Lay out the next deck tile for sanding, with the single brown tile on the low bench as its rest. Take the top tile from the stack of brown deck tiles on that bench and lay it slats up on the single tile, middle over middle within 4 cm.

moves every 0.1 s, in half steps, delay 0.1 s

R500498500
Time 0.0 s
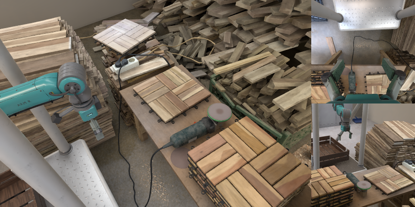C548 R435663370500600500445500584096

R520498498498500499500
R552500497497500497500
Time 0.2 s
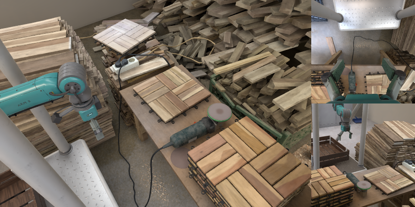C548 R436663370500600500445500584096

R575502499495500496500
R585502499495500496500
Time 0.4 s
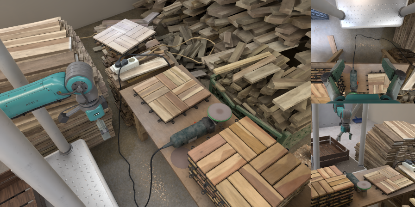C548 R443663370502600498445502584096

R590502498493500495500
R596502498493500495500
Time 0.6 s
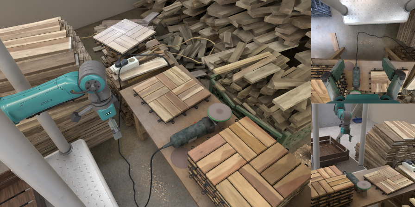C548 R453663370503600496445505584096

R598502499493500495500
R598502499493500495500
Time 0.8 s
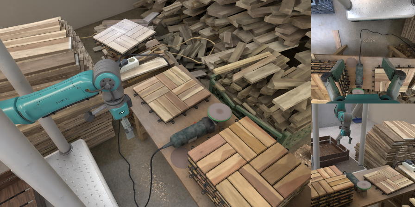C548 R464664370504600493445508583096

R600502499491500495500
R600502499492500493500
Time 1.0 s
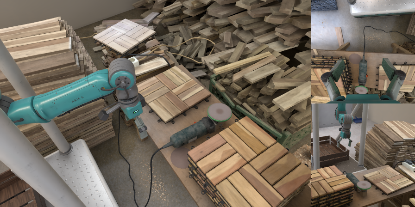C548 R475664370506599490446511583096

R598504499494500494500
R598504499494500494500
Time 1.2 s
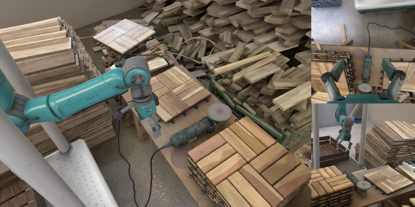C548 R487665370508599488446515583096

R598504499492500493500
R597504501492500493500
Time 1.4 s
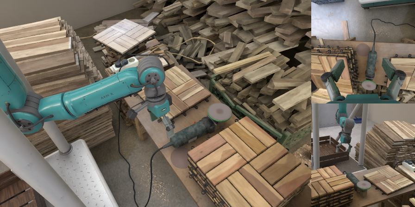C548 R498666370510598485446518582096

R597504501491500495500
R598506499492500493500
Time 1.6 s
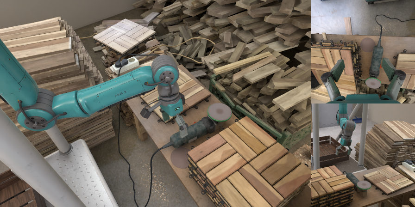C548 R509667371511598482447522582096

R598508499492500493500
R598510499492500493500
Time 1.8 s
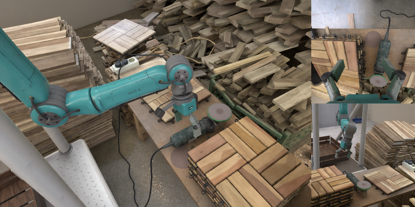C548 R520668370513597478447525581096

R596514498490500492500
R595516496489500490500
